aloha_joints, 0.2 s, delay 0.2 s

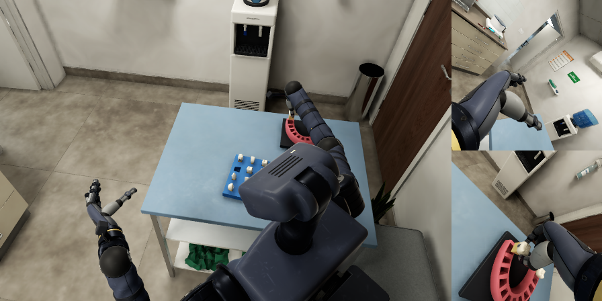R joints 47 48 -15 52 18 -75 24, 578 -667 968, -20 -11 -97, 68 -73 -6, 16, tips 14 25 124, 15 67 125, 6 45 63, -10 43 56, -22 42 51. L joints 11 18 15 139 40 -66 87, 510 217 1228, 58 -81 -5, -81 -58 5, 96, tips 15 12 123, 21 -106 124, 4 -106 125, -13 -107 122, -28 -104 102. Torso joints 765. Base. Camera -101 321 1997, 50 -43 -75, -64 -77 1
[0.198, 0.317, 0.253, 2.432, 0.692, -1.152, 1.511, 1.00, 0.015, 0.012, 0.123, 0.021, -0.106, 0.124, 0.004, -0.106, 0.125, -0.013, -0.107, 0.122, -0.028, -0.104, 0.102, 0.825, 0.834, -0.255, 0.906, 0.310, -1.310, 0.419, 0.17, 0.014, 0.025, 0.124, 0.015, 0.067, 0.125, 0.006, 0.045, 0.063, -0.010, 0.043, 0.056, -0.022, 0.042, 0.051, 0.765, 0.000, 0.000, 0.000]

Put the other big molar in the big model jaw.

[0.198, 0.317, 0.254, 2.433, 0.693, -1.152, 1.511, 1.00, 0.015, 0.012, 0.123, 0.021, -0.106, 0.124, 0.004, -0.106, 0.125, -0.013, -0.107, 0.122, -0.028, -0.104, 0.102, 0.793, 0.819, -0.252, 0.876, 0.302, -1.254, 0.436, 0.01, 0.016, 0.045, 0.119, 0.018, 0.048, 0.120, 0.006, 0.045, 0.062, -0.010, 0.044, 0.055, -0.022, 0.042, 0.050, 0.766, 0.000, 0.000, 0.000]
